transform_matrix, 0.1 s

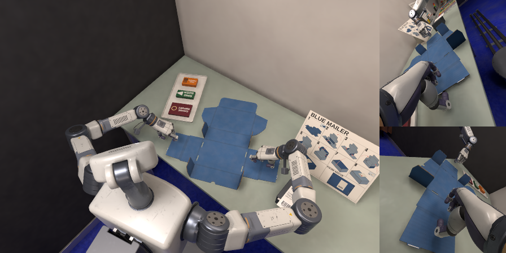R 546 -240 39, -2 14 -99, -10 99 14, 29, tips 16 17 107, 16 78 107, 6 44 74, -10 40 66, -21 39 60. L 498 244 39, 1 -14 -99, -10 98 -14, 29, tips 16 -17 107, 16 -78 108, 6 -43 74, -10 -40 66, -22 -39 60. Base. Camera -146 -382 1352, 47 35 -81, 45 -89 -12
right matrix: -0.995 -0.097 -0.015 0.546 -0.098 0.985 0.140 -0.240 0.002 0.141 -0.990 0.039; gripper: 0.029; thumb: 0.016 0.017 0.107; index: 0.016 0.078 0.107; middle: 0.006 0.044 0.074; ring: -0.010 0.040 0.066; little: -0.021 0.039 0.060
left matrix: -0.995 -0.100 0.008 0.498 -0.101 0.984 -0.144 0.244 0.006 -0.144 -0.990 0.039; gripper: 0.029; thumb: 0.016 -0.017 0.107; index: 0.016 -0.078 0.108; middle: 0.006 -0.043 0.074; ring: -0.010 -0.040 0.066; little: -0.022 -0.039 0.060
base: 0.000 0.000 0.000

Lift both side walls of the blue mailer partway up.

right matrix: -0.995 -0.095 -0.024 0.549 -0.098 0.970 0.221 -0.259 0.002 0.222 -0.975 0.025; gripper: 0.030; middle: 0.006 0.044 0.073; little: -0.021 0.039 0.059
left matrix: -0.995 -0.100 0.013 0.496 -0.100 0.970 -0.223 0.263 0.009 -0.223 -0.975 0.024; thumb: 0.016 -0.017 0.106; little: -0.021 -0.039 0.060
